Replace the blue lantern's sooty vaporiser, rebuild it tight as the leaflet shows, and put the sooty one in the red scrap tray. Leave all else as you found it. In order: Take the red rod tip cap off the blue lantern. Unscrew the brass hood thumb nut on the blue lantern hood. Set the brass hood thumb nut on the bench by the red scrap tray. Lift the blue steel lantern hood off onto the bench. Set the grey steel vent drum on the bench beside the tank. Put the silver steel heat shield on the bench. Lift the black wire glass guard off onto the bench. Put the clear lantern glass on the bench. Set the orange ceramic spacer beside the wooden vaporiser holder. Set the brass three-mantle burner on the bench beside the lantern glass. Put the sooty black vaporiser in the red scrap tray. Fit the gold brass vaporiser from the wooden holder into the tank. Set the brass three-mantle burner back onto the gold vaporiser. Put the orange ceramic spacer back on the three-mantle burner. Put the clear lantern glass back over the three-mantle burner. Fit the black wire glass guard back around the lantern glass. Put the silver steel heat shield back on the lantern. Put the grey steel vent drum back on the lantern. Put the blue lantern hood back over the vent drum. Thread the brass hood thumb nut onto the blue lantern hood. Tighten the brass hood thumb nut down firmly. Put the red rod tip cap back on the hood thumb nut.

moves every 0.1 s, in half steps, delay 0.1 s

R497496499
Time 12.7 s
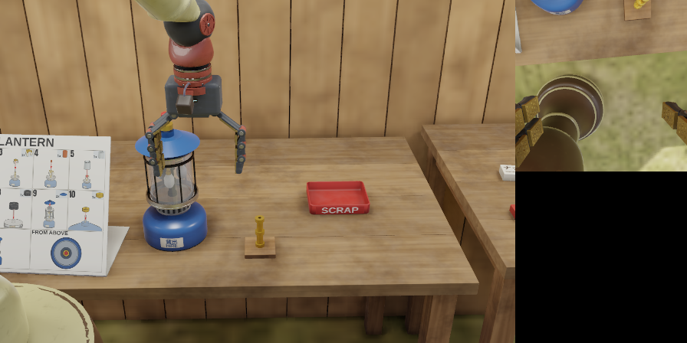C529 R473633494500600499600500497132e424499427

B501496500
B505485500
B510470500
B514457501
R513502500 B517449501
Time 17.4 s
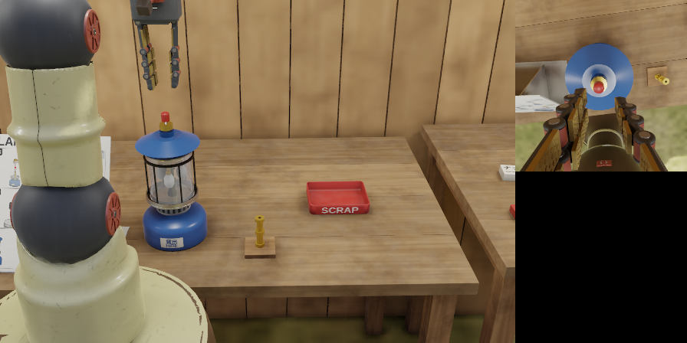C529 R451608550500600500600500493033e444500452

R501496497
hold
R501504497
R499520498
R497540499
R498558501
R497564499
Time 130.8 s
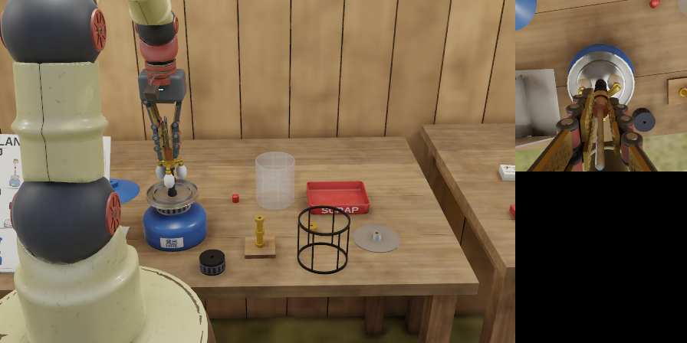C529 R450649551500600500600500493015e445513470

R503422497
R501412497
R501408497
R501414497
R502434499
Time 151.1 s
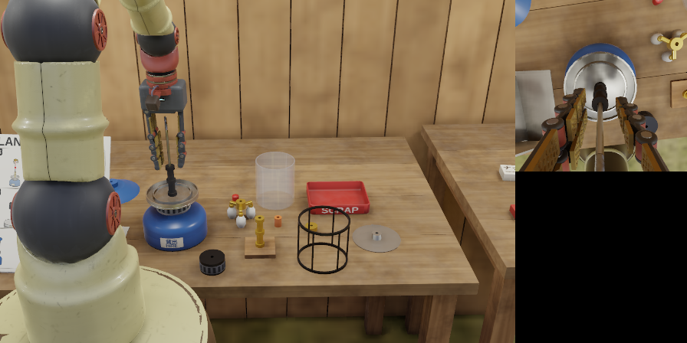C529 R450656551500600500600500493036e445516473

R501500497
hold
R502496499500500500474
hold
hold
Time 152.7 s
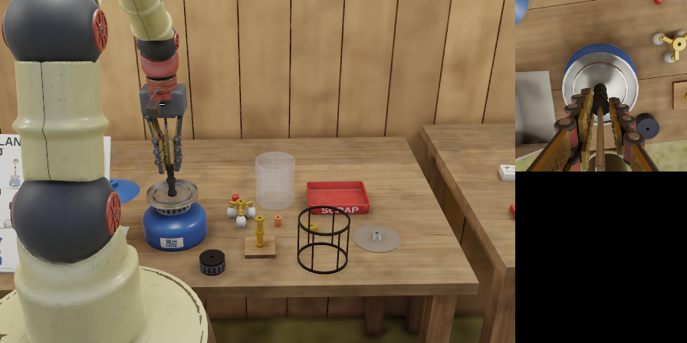C529 R450658551501600500600499493018e445517473

R501432497
R503422497
R502414499
R502412499
R501414497
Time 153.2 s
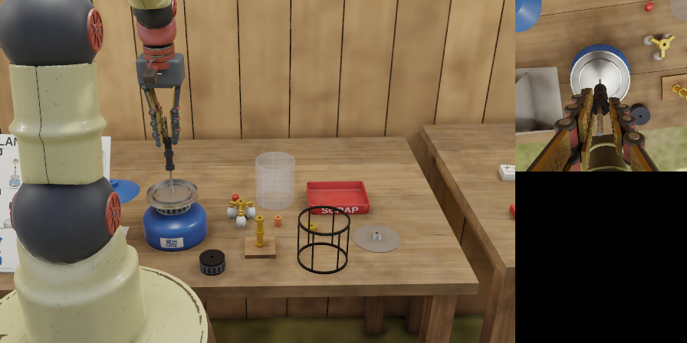C529 R450639551500600500600500493018e445510465

R501414497
R502414499
R502414499
R503418497
R503426497
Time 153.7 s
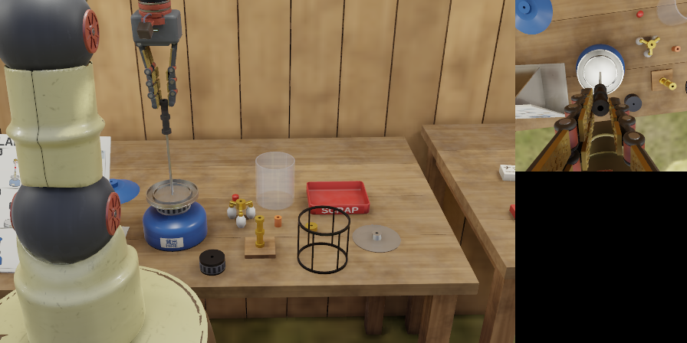C529 R450616551501600500600500493018e444503456

R501444497
R502462499
R502482499
R502492499
hold
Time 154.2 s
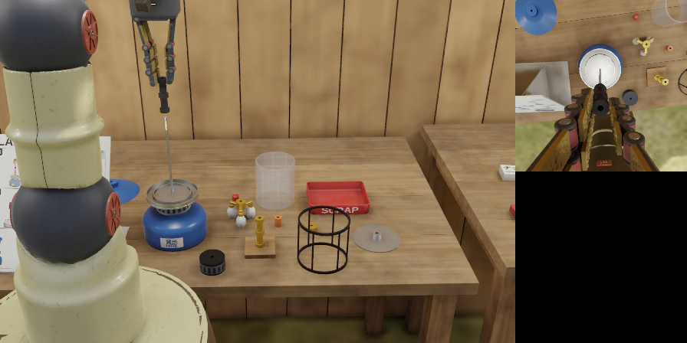C529 R450606551501600500600499493018e444501452

hold
R524496502
R549498513
R578500523
R600502531
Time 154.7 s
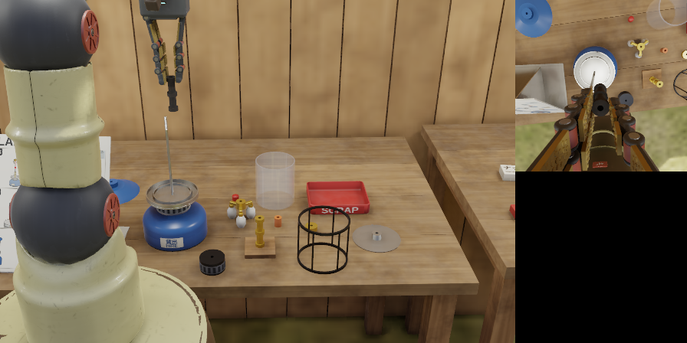C529 R456606553500600500600500493018e445501453

R609504534
R611506533
R609510532
R607512533
R607516533
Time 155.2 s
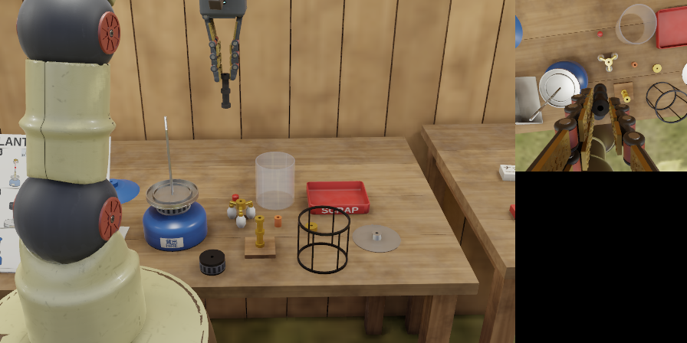C529 R485609563499600499600501493018e456508465

R605520533
R602528532
R602532532
R600538531
R595544530
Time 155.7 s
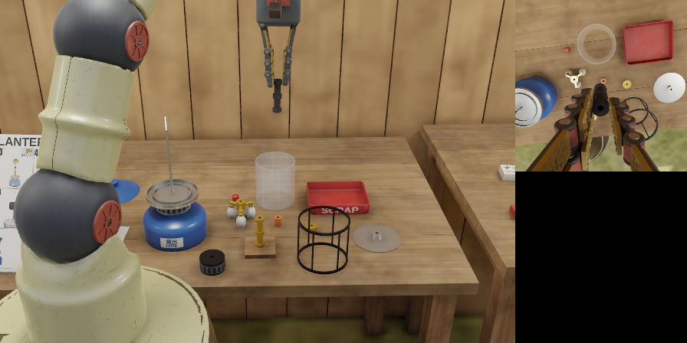C529 R514616572499600499600501493018e471520477

R591554530
R584562528
R576570524
R571578522
R560588519
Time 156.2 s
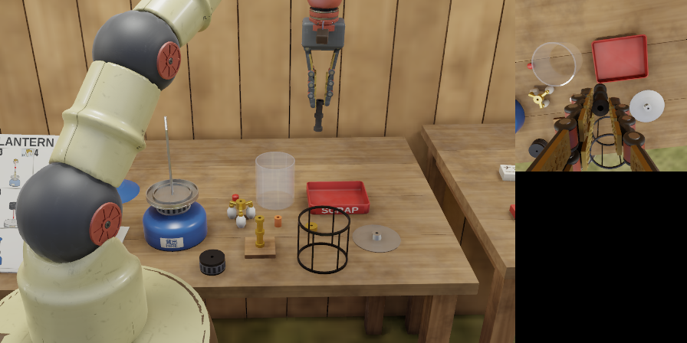C529 R537633580499600499600501493018e486538489

R550594516
R538600512
R527602510
R517598505
R507586502
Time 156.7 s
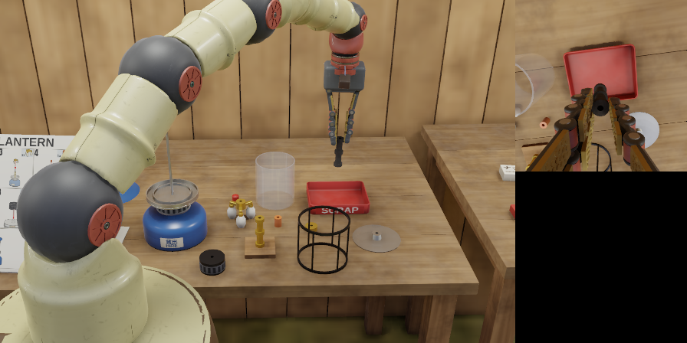C529 R549660584499600499600501493018e496560497

R500562500
R496538499
R495514498
R497502497
hold
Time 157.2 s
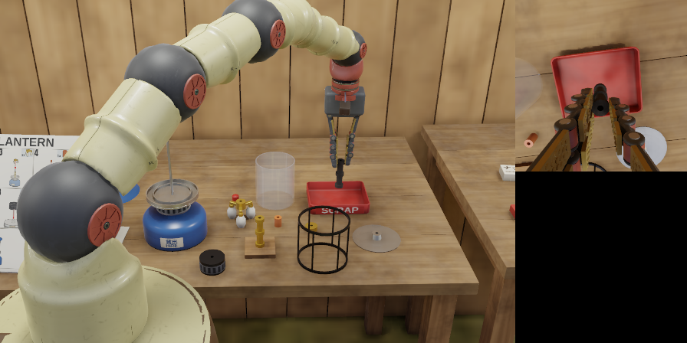C529 R550673585500600500600500493018e497568499

hold
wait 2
R495494498
R492494496
hold
hold
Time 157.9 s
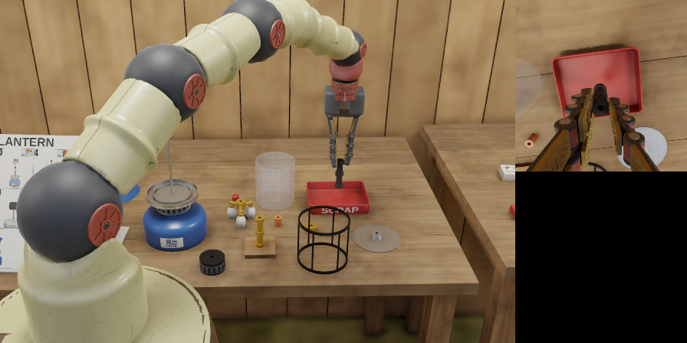C529 R550673585500600500600500493018e497568499

hold
R497514499
R497532497
R497544497
R499538498
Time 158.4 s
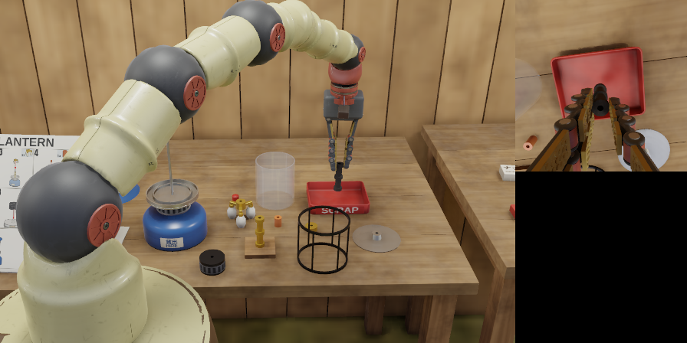C529 R549677585500600500600500493018e497571500

R497526499
R497514497502500499518
R497504497
hold
hold
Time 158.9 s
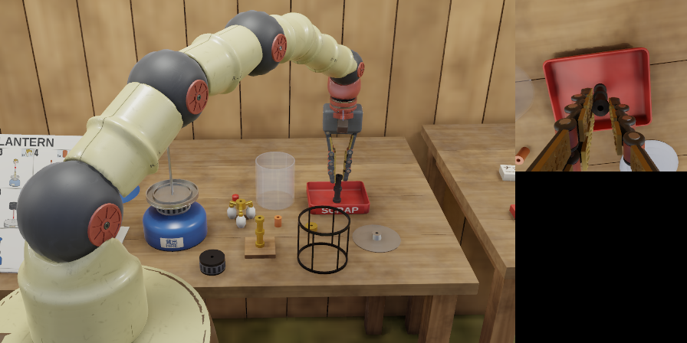C529 R549684585500600500600500493018e498574501

hold
hold
hold
hold
hold
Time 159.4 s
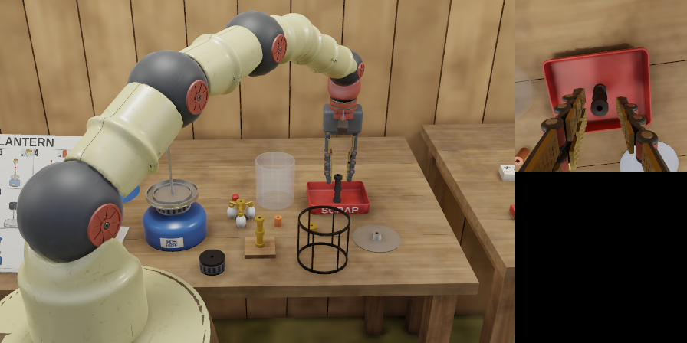C529 R549685585500600500600500493036e498575501

hold
R497476497
R493454492
R477436476
R454436454
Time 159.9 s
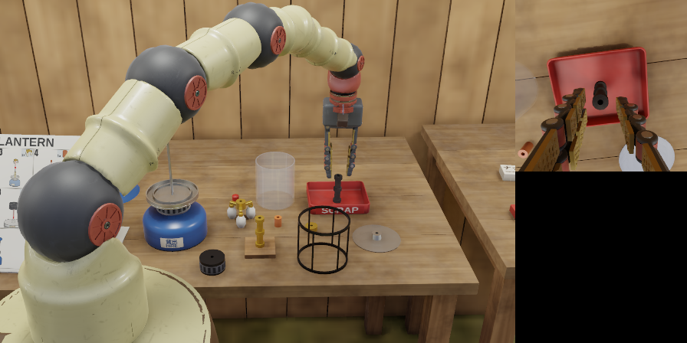C529 R549679584500600501600500493036e497571500

R438446437
R431462429498500501500
R425478425
R426486426
R426490426
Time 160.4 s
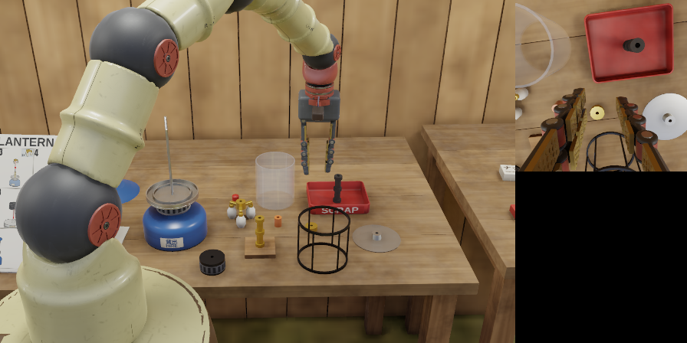C529 R532669567501600501600499493036e488545489

R425492425
R424494423
R425496425
R425498425
R426502426
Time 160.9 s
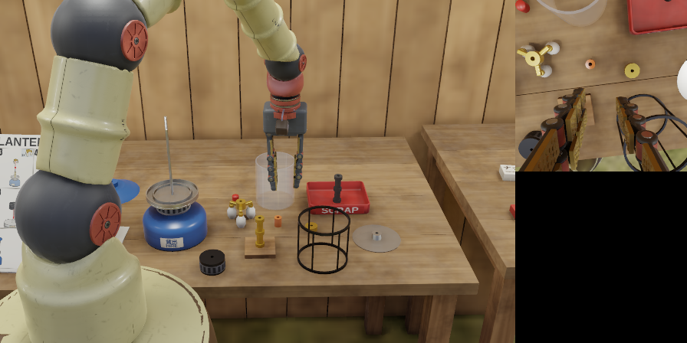C529 R512668547501600501600499493036e477529478

R435510436
R448516448
R468522469
R487522486
R497512497
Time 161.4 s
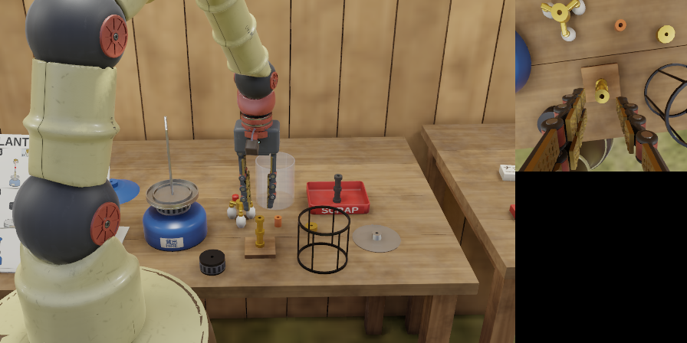C529 R499673534501600500600499493036e470523471

R499502498
hold
hold
R499508498
R502520499
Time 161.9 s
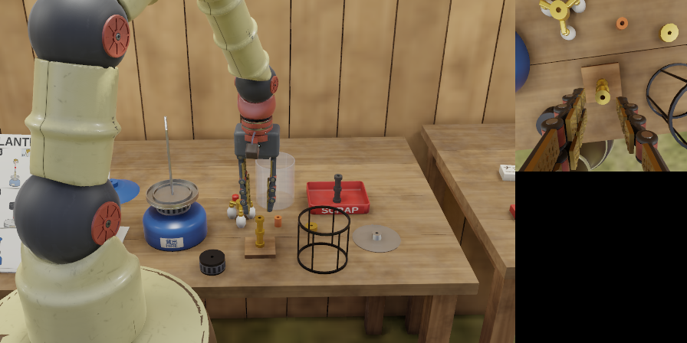C529 R499674534500600500600500493036e471524472

R502530499
R502528499
R499522498
R499514496
hold
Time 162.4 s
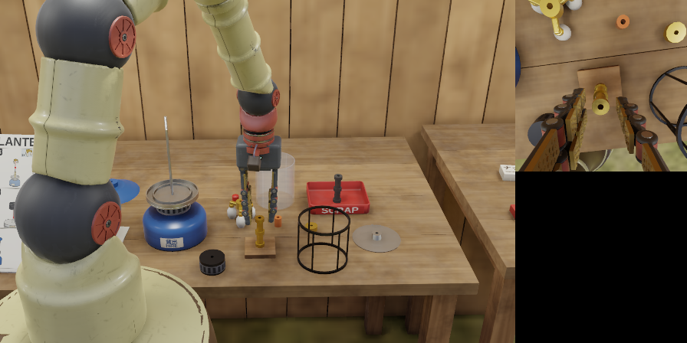C529 R500681534500600500600500493036e473528476

hold
hold
R497496499500500500474
hold
hold
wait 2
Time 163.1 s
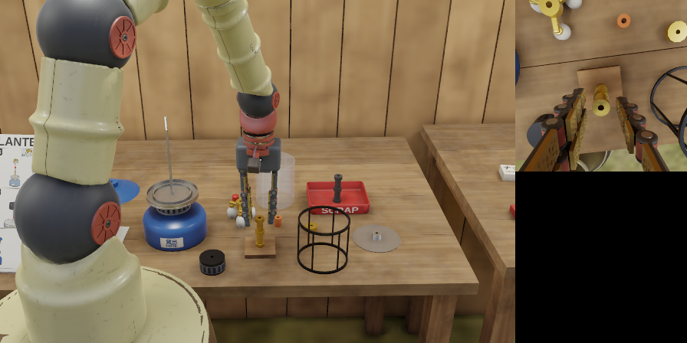C529 R500682534500600500600500493036e473529476

hold
hold
hold
hold
hold
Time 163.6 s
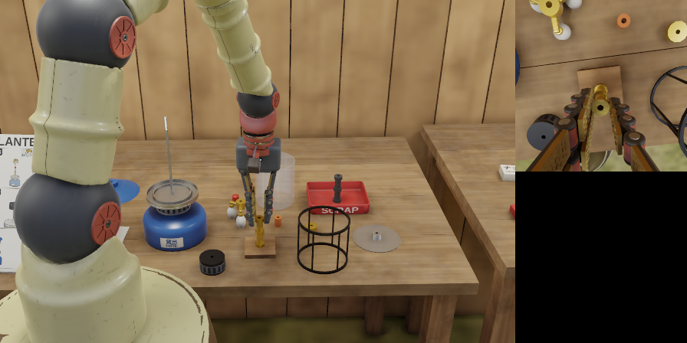C529 R500682534500600500600500493019e473529476

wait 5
R500498500
hold
Re503494516
hold
R499494498
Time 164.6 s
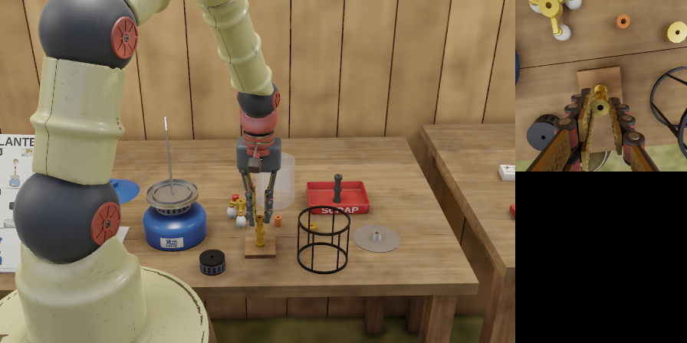C529 R500682534500600500600500493018e473529477

R499478496
R499460496
R497446497
R497438499
R496418499
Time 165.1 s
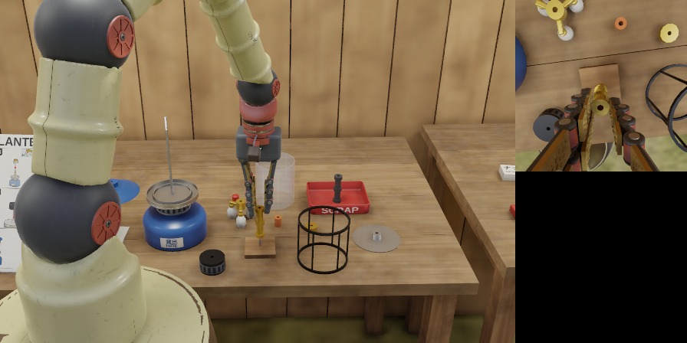C529 R500674534500600500600500493018e472524473

R494400502
R490390501
R484388502
R476388504
R471390508
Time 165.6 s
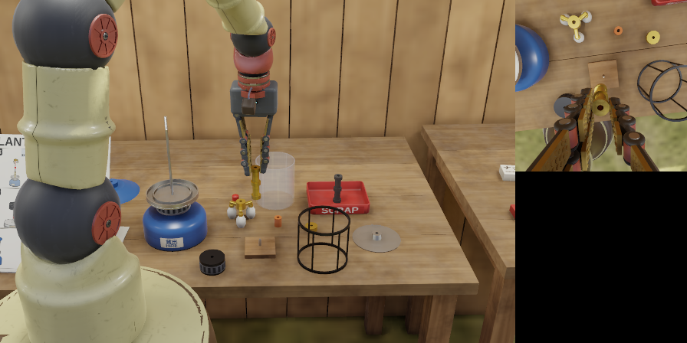C529 R497648535500600501600500493018e465512462

R462394513
R452398515
R443402518
R431410522
R420422526
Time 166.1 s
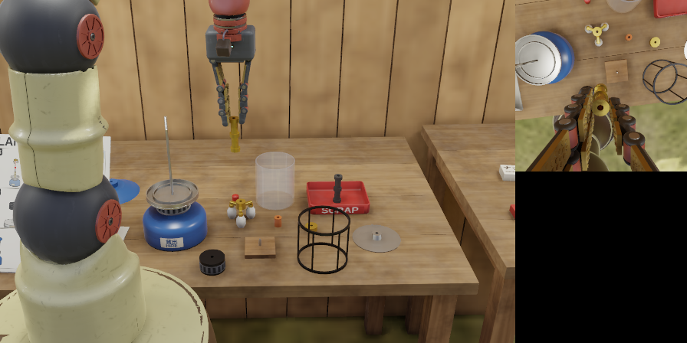C529 R486621539501600500600499493018e456503451

R412436528
R405450531
R403460532
R409474530
R419484524
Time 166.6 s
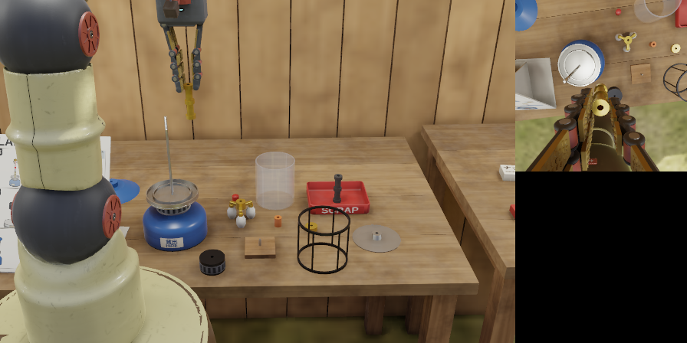C529 R462607547501600500600499493018e448500449

R441492519
R462494511
R484498503
R497498499
hold
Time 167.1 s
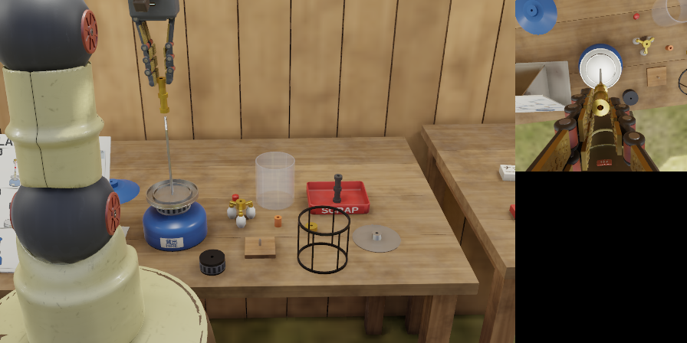C529 R450606551501600500600499493018e444501452

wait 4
R503498497
hold
R503496497
hold
hold
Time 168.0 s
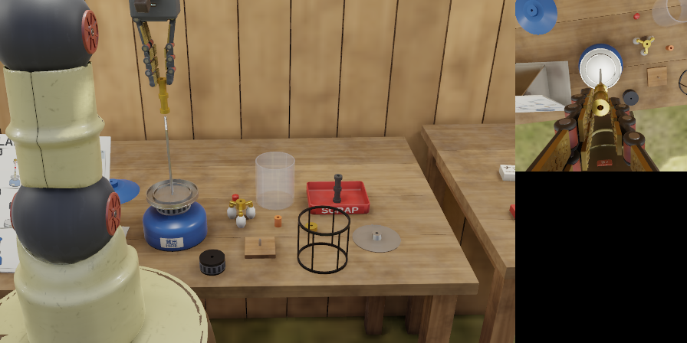C529 R450606551500600500600500493018e444501452

R503508497
R503518497
R503526497501500502500
R501528497
R501538496
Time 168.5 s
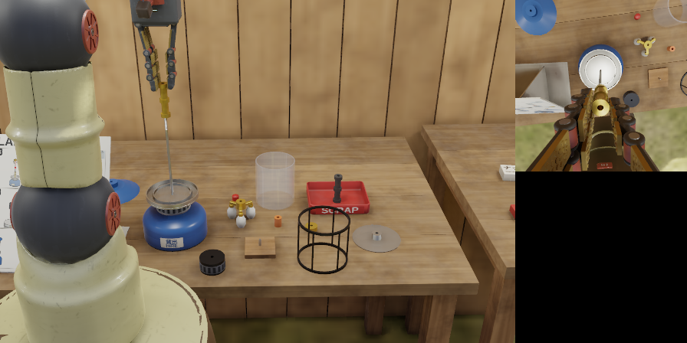C529 R450609551500600501600500493019e444501453

R501550496
R502538499500500500500
R501514497
hold
hold
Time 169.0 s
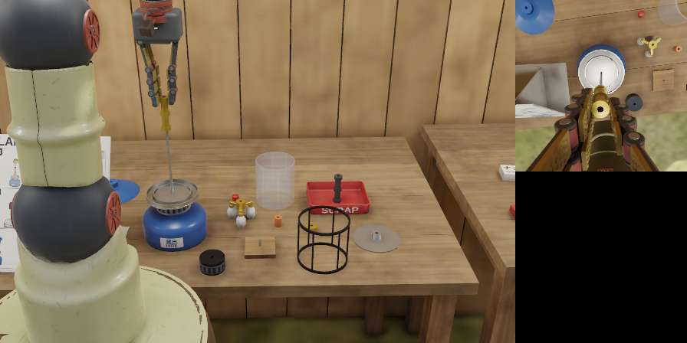C529 R450618551499600500600501493018e444503455

hold
R502498499
hold
hold
R501514497
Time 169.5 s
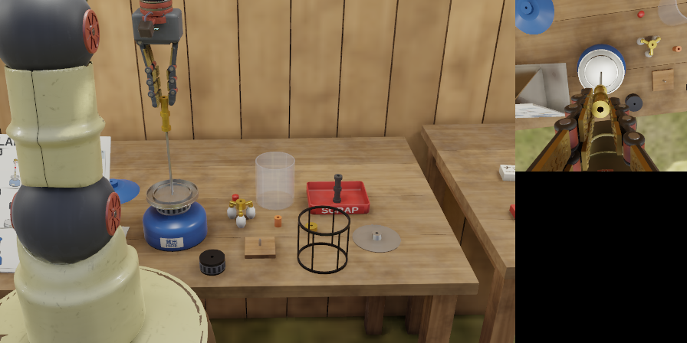C529 R450618551499600500600501493018e444503455

R501534497
R501554497
R501558497
R501562497
R501562497
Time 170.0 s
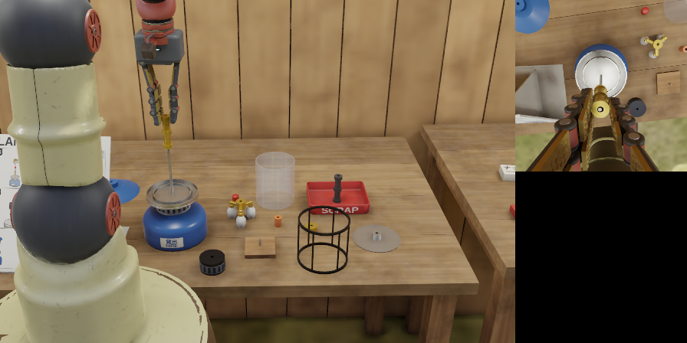C529 R450630551499600500600501493018e445506460

R501562497
R502562495
R503562497
R501560497
R501556497
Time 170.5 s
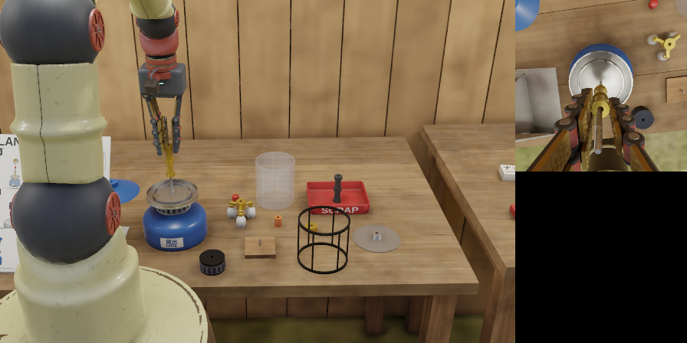C529 R450648551499600500600501493018e445512468

R501546497
R501530497
R501516497501500502518
R501504497
hold
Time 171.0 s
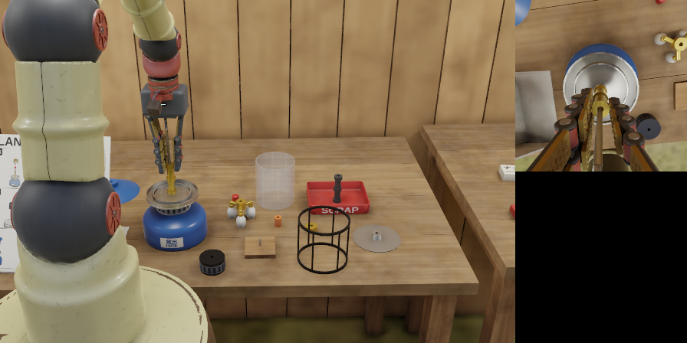C529 R450658551499600500600501493018e446517473

hold
hold
hold
hold
hold
